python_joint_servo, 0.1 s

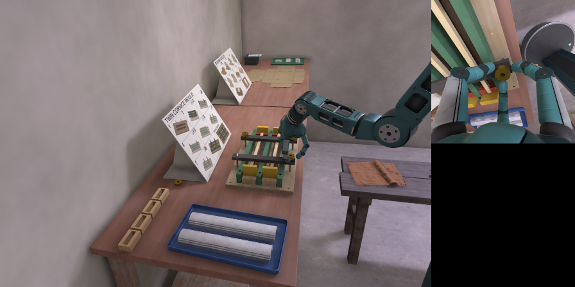R joints -37 16 84 -14 -62 -159, 459 261 92, 0 0 -100, -95 -31 0, 36, tips 0 -27 152, 23 13 152, -23 13 152. Torso joints 835. Base. Camera -500 626 701, 88 -8 -47, -13 -99 -8
arm.servo_j([-0.652, 0.281, 1.467, -0.239, -1.087, -2.767])
arm.gripper.move(0.036)
arm.move_thumb(0.000, -0.027, 0.152)
arm.move_index(0.023, 0.013, 0.152)
arm.move_middle(-0.023, 0.013, 0.152)
torso.move(0.835)
base.move(0.000, 0.000, 0.000)

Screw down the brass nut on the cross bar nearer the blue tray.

arm.servo_j([-0.653, 0.281, 1.467, -0.240, -1.087, -2.766])
arm.gripper.move(0.031)
arm.move_thumb(0.000, -0.022, 0.152)
arm.move_index(0.019, 0.010, 0.152)
arm.move_middle(-0.019, 0.011, 0.152)
